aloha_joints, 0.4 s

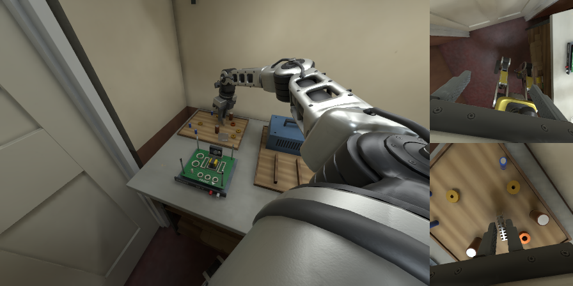R joints 93 53 -115 46 -71 66 -10, 551 -516 53, 17 0 -99, 0 -100 0, 18. L joints 155 50 -111 116 -41 101 -117, 282 192 366, 0 0 -100, 0 -100 0, 110. Torso joints 349. Base. Head -42 42. Camera 102 -56 449, 55 -50 -67, -67 -74 0
[2.697, 0.866, -1.932, 2.026, -0.716, 1.757, -2.034, 1.00, 1.625, 0.930, -2.000, 0.807, -1.243, 1.152, -0.180, 0.17, 0.349, 0.000, 0.000, 0.000, -0.741, 0.730]

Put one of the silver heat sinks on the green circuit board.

[2.697, 0.866, -1.932, 2.026, -0.716, 1.757, -2.034, 1.00, 1.624, 0.929, -1.999, 0.804, -1.242, 1.152, -0.181, 0.07, 0.349, 0.000, 0.000, 0.000, -0.740, 0.730]
